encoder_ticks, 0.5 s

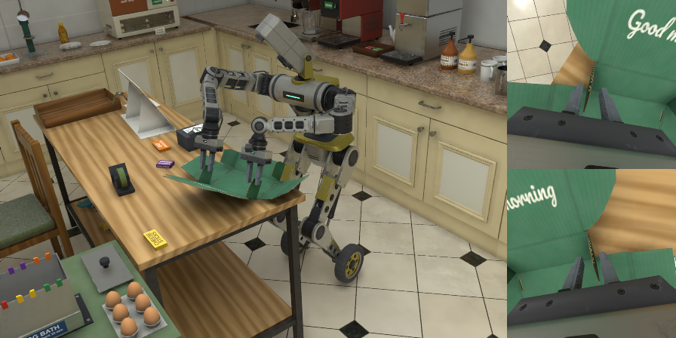R joints 112 14 -119 73 -77 61 -132, 591 -63 886, 34 5 -94, 13 -99 0, 30. L joints 98 35 -94 88 -101 81 -119, 563 167 887, 34 4 -94, 12 -99 0, 30. Torso joints 291. Base. Camera 1684 1322 1781, -62 -63 -46, -68 73 -8
3323,2204,691,2875,1174,2744,547,30,3160,2445,980,3050,897,2968,697,30,291,0,0,2048

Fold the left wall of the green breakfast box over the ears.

3311,2204,685,2880,1163,2731,556,30,3147,2446,974,3053,886,2955,703,30,291,0,0,2048
